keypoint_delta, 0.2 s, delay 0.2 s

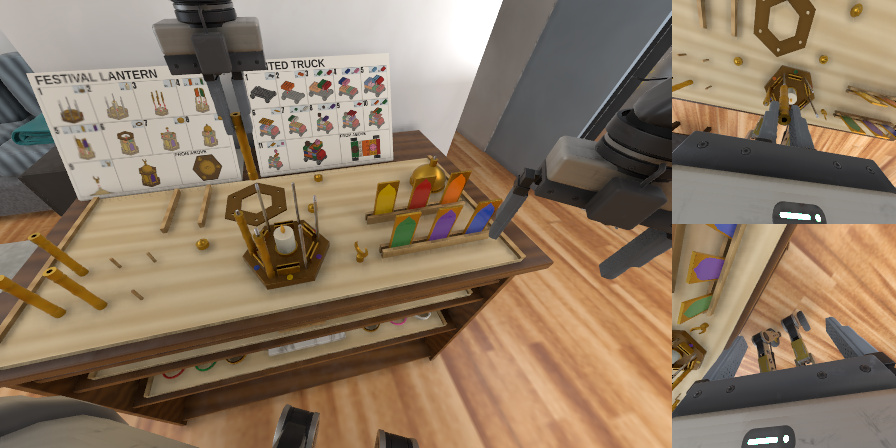R 264 235 190, 0 100 0, 87 0 -50, 110. L -147 159 364, 0 100 0, 98 0 22, 16. Base. Head 12 46. Camera 428, 0 72 70, 100 0 0

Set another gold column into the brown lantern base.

R500500500 L500507500495499499506500502 B500500500 E500500
